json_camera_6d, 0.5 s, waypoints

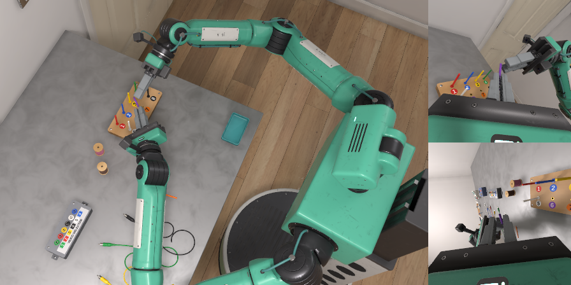R -219 -142 1423, -50 86 9, 6 -6 100, 14. L -217 -89 1417, -25 -82 51, 87 -42 -25, 4. Camera 1457, 8 -38 -92
{"right": {"position": [-0.219, -0.142, 1.423], "rotation": [-0.861, -0.508, 0.023, 0.065, -0.064, 0.996], "gripper": 0.014}, "left": {"position": [-0.217, -0.089, 1.417], "rotation": [-0.421, -0.383, -0.822, 0.872, -0.420, -0.251], "gripper": 0.004}}

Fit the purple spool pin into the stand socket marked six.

{"right": {"position": [-0.231, -0.121, 1.426], "rotation": [-0.865, -0.502, 0.021, 0.062, -0.066, 0.996], "gripper": 0.015}, "left": {"position": [-0.217, -0.088, 1.417], "rotation": [-0.422, -0.382, -0.822, 0.872, -0.420, -0.252], "gripper": 0.000}}
